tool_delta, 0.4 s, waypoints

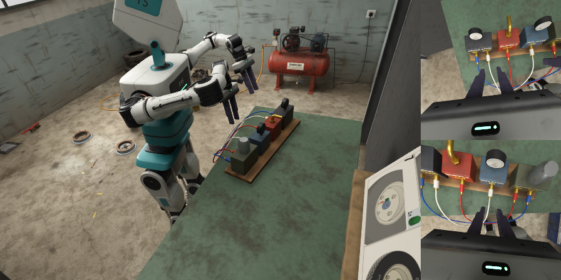R 38 698 1075, 17 98 -12, -60 0 -80, 34. L 156 643 1258, 32 92 -23, -59 0 -81, 34. Base. Camera 853, -7 60 80, 99 11 0

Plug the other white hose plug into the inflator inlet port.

R451511443499499500500 L500500501500499500500 B500500500
